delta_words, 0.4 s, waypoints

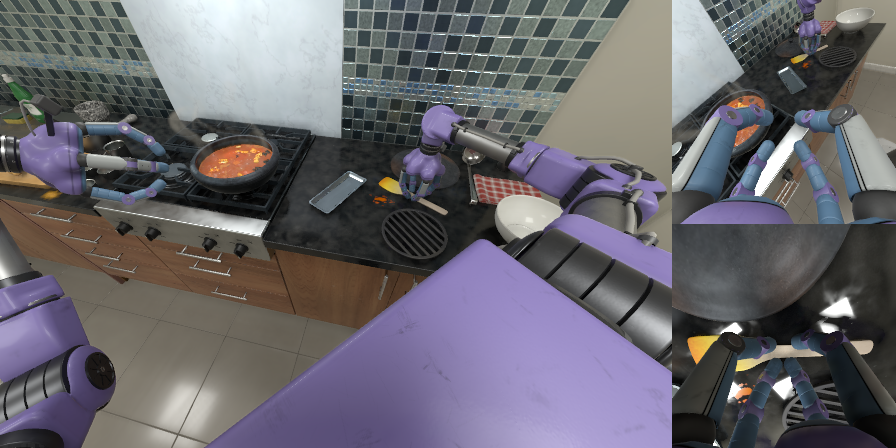R 288 596 665, -1 100 0, -1 0 -100, 25, tips 0 -29 179, 31 -3 180, -2 16 181, -19 1 181. L -396 317 439, 70 50 51, 71 -41 -57, 49, tips 0 35 179, 35 0 179, 0 -34 179, -35 0 179. Camera 604, 0 76 66, 100 0 0

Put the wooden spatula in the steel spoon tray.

R right 1 up 2 tipaway 0 close 15t500505498i490504496m502489495r513498494 L right 0 open 1t500500500i500500500m500500501r500500500
